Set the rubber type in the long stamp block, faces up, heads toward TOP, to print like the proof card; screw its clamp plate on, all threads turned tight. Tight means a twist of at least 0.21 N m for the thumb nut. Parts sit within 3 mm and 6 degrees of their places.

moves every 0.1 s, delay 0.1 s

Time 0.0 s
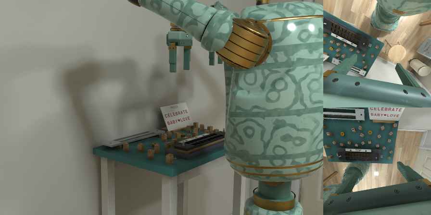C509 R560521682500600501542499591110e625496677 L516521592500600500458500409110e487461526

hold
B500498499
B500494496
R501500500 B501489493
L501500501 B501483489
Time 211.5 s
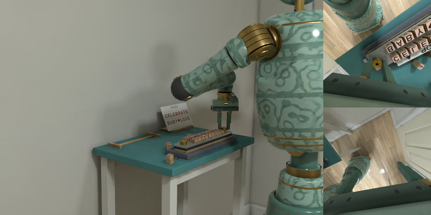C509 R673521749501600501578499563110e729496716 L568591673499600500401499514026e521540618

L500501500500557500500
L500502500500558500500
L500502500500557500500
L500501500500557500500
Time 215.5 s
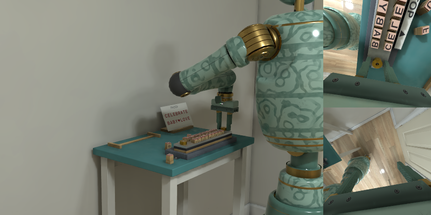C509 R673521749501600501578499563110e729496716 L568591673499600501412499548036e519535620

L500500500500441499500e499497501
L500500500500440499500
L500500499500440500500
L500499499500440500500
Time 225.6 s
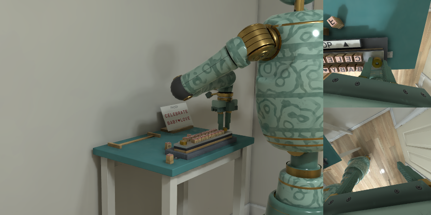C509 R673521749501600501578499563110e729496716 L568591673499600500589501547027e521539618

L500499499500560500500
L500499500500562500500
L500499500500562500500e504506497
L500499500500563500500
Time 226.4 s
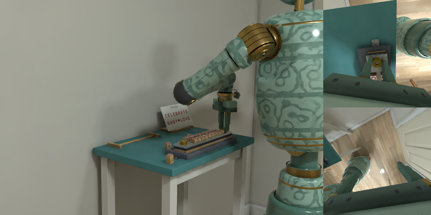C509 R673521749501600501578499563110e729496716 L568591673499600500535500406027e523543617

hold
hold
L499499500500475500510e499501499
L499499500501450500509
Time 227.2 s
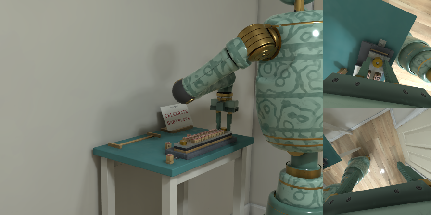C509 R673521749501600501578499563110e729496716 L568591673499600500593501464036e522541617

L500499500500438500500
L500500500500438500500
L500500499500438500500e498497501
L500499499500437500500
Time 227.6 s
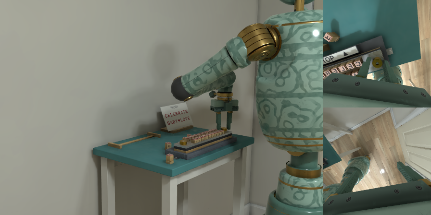C509 R673521749501600501578499563110e729496716 L568591673499600500592501540036e521539618

L500499499500438500500
L500500500500438500500
L500500500500438500500e498496502
L500499500500437500500
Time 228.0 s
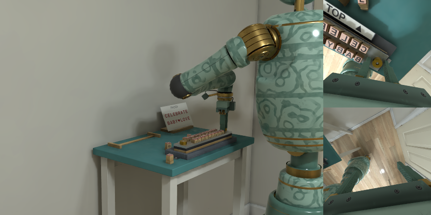C509 R673521749501600501578499563110e729496716 L568591673499600500526500597036e520537619

L501500499500438500500
L500500499500438500500e498496502
L500499500500437500500
L500499500500437500500
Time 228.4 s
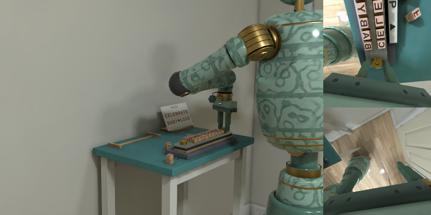C509 R673521749501600501578499563110e729497716 L568591673499600500432499573036e519535620

L500500500500437500500e499496501
L500500500500437499500
L501500499500437499500
L500499499500438500500
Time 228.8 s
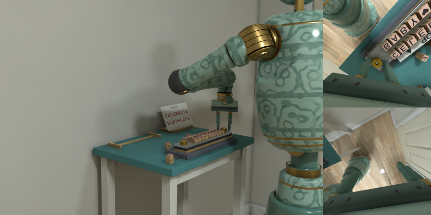C509 R673521749501600501578499563110e729496716 L568591673500600500400500492036e518533621

L500499499500438500500
L500499500500438500500e499497501
L500500500500437500500
L500500500500441500500
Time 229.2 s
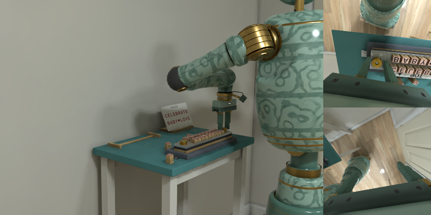C509 R673521749501600501578499563110e729496716 L568591673499600500434500424036e517531621

L500500500500462500500
L500499500500489500464
L500499499500523500500
L500499499500548500500e501506497
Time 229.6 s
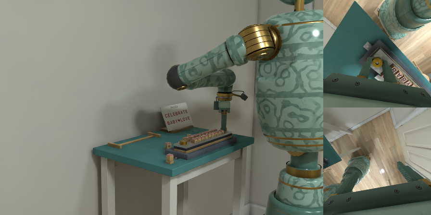C509 R673521749501600501578499563110e729496716 L568591673499600500484500401027e517530622

L500499499500560500500
L500499499500563500500
L500499499500563500500
L500499499500562500500e502506497
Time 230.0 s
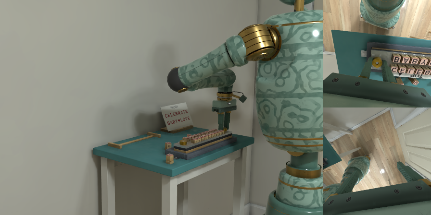C509 R673521749501600501578499563110e729496716 L568591673499600500419499441027e518532621

L500499499500563500500
L500499500500562500500
L500499500500562500500
L500499500500562500500e502506497
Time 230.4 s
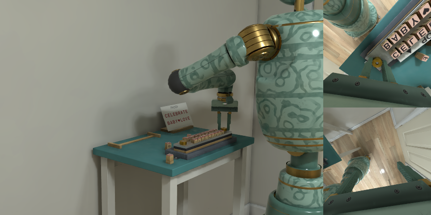C509 R673521749501600501578499563110e729496716 L568591673499600500403499526027e518534620

L500499500500562500500
L500499499500563500500
L500499500500563500500
L500499500500563500500e503506497
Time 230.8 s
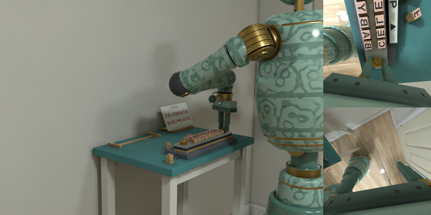C509 R673521749501600501578499563110e729496716 L568591673499600500470500595027e519536619

L500499500500563500500
L500499500500563500500
L500499500500562500500e502506498
L500499500500562500500
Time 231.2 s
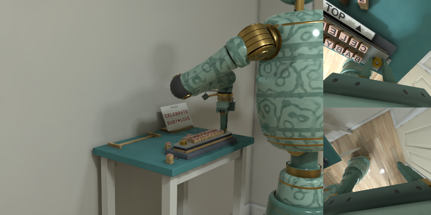C509 R673521749501600501578499563110e729496715 L568591673499600500546500589027e520538618

L500499501500563500500
L500499501500562500500
L500499501501562500500e504506497
L500499501501563500500
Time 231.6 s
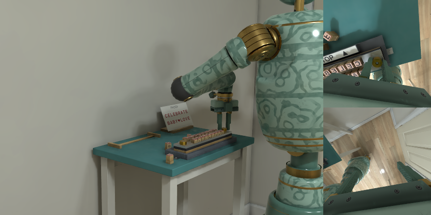C509 R673521749501600501578499563110e729496716 L568591672499600500600501509027e522541617

L500499501501563500500
L500499501501562500500e503507498
L501499501501563500500
L501499501501559500500
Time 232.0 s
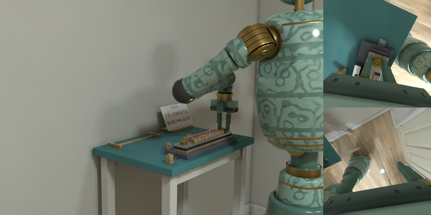C509 R673521749501600501578499563110e729497716 L567591673499600500569500427027e523543616

L501499501500537500500
L501499500500515500500
hold
hold
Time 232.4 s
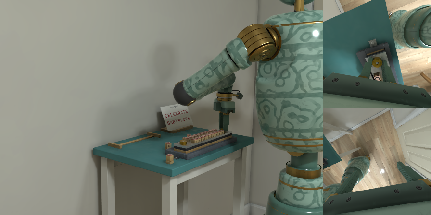C509 R673521749501600501578499563110e729497716 L568591673499600500530500405027e523544616

L501499500501475500510e500500499
L501499500501450500509
L501499500500437500500
L500500500500437500500e498496502
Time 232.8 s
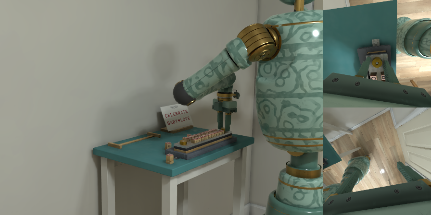C509 R673521749501600501578499563110e729496716 L568591673499600501560501420036e523543617

L500500500500438500500
L500500499500438500500
L500499499500437500500
L500499500500438500500e498496501
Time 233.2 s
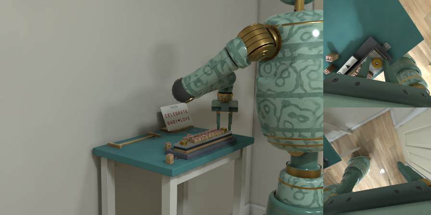C509 R673521749501600501578499563110e729496716 L568591673499600500600501498036e522541618

L500500500500438500500
L500500500500438500500
L500500499500437500500
L500499499500437500500e498496502
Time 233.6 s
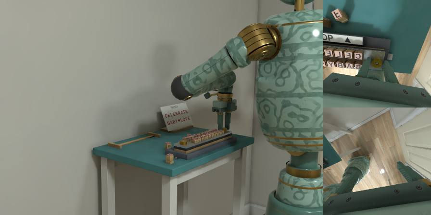C509 R673521749501600501578499563110e729496715 L568591673499600500565501576036e521539619

L500499499500437500500
L500499500500438500500
L500500500500437500500
L500500500500438500500e498497502
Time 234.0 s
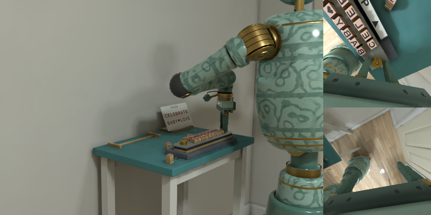C509 R673521749501600501578499563110e729496716 L568591673499600500470500595036e519536620

L500499500500438500500
L501500499500438499500
L501500499500438499500
L500499499500438500500e499496501
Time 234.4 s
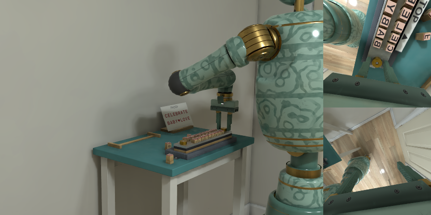C509 R673521749501600501578499563110e729497716 L568591673500600500407500536036e518534620

L500499500500437500500
L500500500500437500500
L500500500500438500500
L500499500500437500500e499497501
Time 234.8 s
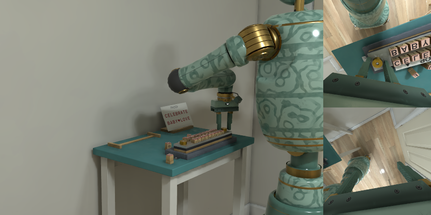C509 R673521749501600501578499563110e729496716 L568591673500600500408500460036e518533621

L500499499500437499500
L500500499500441499500
L500500500500463500500
L500500500500490500464
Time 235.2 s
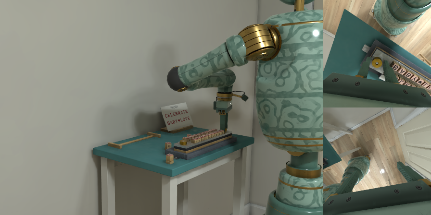C509 R673521749501600501578499563110e729496716 L568591673500600500480500402036e517530622

L500499500500522500500
L500499499500548500500
L500499500500560500500e502506498
L500499500500560500500
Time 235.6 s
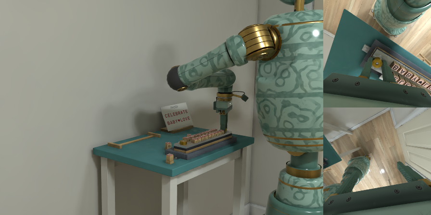C509 R673521749501600501578499563110e729496716 L568591673500600500444500417027e518532621

L500499500500546500500
L500499500500531500500
L500499500500523500500
L500499500500521500500
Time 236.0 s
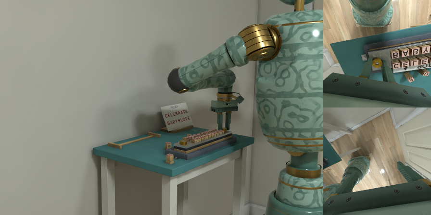C509 R673521749501600501578499563110e729496716 L568591673500600500407500463027e518533621

L500499500500520500500
L500499500500523500500
L500499500500537500500e502505498
L500499500500552500500
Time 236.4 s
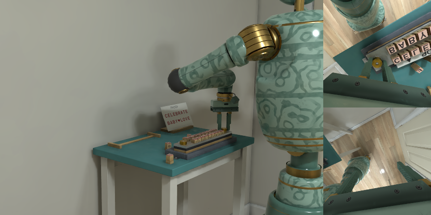C509 R673521749501600501578499563110e729496716 L568591673500600499400500490027e518533621

L501499500500560500500
L501499500500563500500
L501499500500563500500e502506497
L501499500500563500500
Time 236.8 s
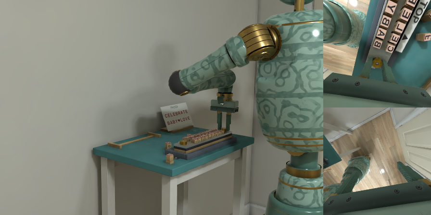C509 R673521749501600501578499563110e729496716 L568592673499600499431500573027e519535620

L500499500500563500500
L500499500500563500500
L500498500500562500500e502507497
L500498500500563500500
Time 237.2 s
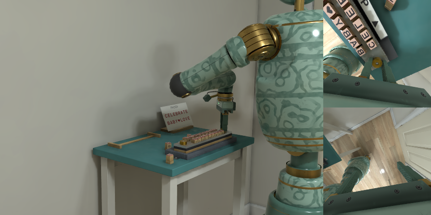C509 R673521749501600501578499563110e729496716 L568592673499600500503500600027e520537619

L500498500500562500500
L501498500500563500500
L501499499500563500500e503506497
L500500500500477500500
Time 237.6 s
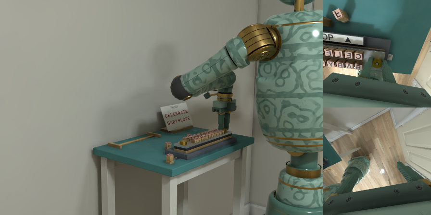C509 R673521749501600501578499563110e729496716 L568591673499600500586501552028e521540618

L499500500
hold
hold
hold
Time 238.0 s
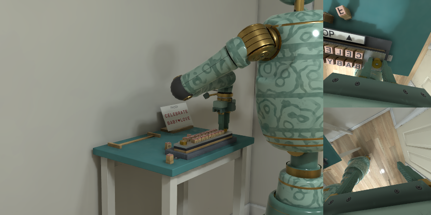C509 R673521749501600501578499563110e729496716 L567591673499600500566501575027e521539619

L501500499500506500500
L501500498500511499500
L501500498500510499500
hold
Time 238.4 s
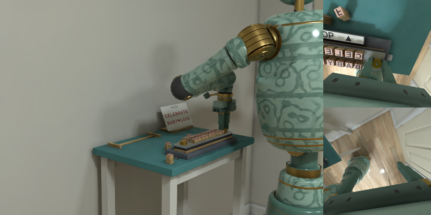C509 R673521749501600501578499563110e729496716 L568591673499600500571501571027e521539618

L501501499500503500500
hold
hold
L500500500500500500500
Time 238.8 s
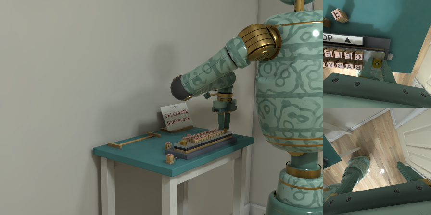C509 R673521749501600501578499563110e729496716 L568591673499600500573500568026e521539618

hold
hold
hold
L500500500500500500514
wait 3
L500499499
L500494499500501500500
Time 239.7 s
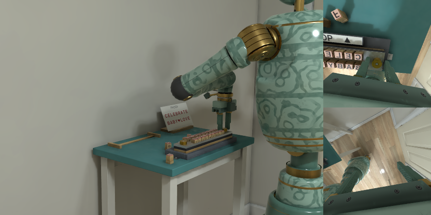C509 R673521749501600501578499563110e729496716 L568592673499600500573500568040e521539618

L500486499500502500500
L501475499500507500500
L501466499500514500530
L502465499500526500500
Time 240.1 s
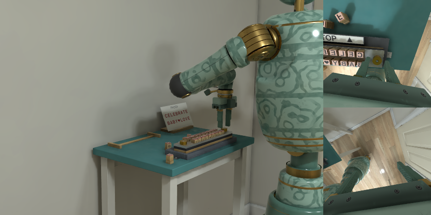C509 R673521749501600501578499563110e729496716 L568584673499600500578500563040e518533621

L502469498500538500500e497486507
L503473497500544500500e499491506
L503474497500545500500e499491507
L502475498499544500500e499490507
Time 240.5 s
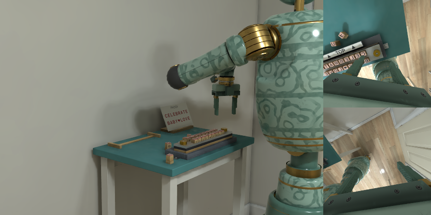C509 R673521749501600501578499563110e729497716 L569571672500600501599500513070e517528623

L502476499499541500500e500491507
L502481498500533500500
L502487498500522500500
L500493499500512500500
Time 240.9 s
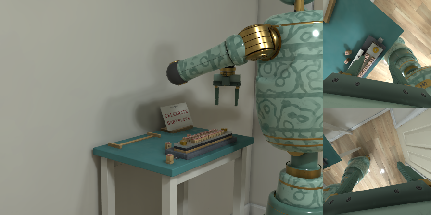C509 R673521749501600501578499563110e729497716 L570563671500600500592500461070e517525626

hold
hold
hold
hold
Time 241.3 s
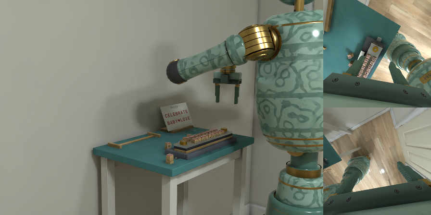C509 R673521749501600501578499563110e729497716 L570561671500600500589500455070e517525626

hold
hold
hold
hold
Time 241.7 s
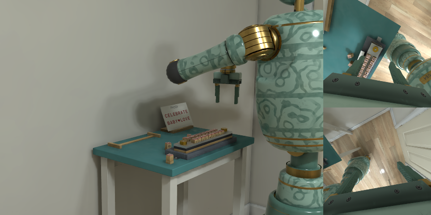C509 R673521749501600501578499563110e729497716 L570561671500600500589500455070e517525626

hold
hold
hold
hold
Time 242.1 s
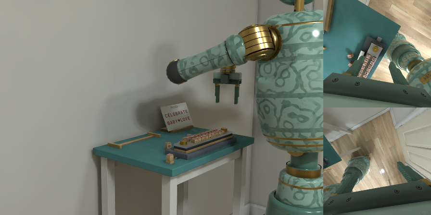C509 R673521749501600501578499563110e729497716 L570561671500600500589500455070e517525626

done
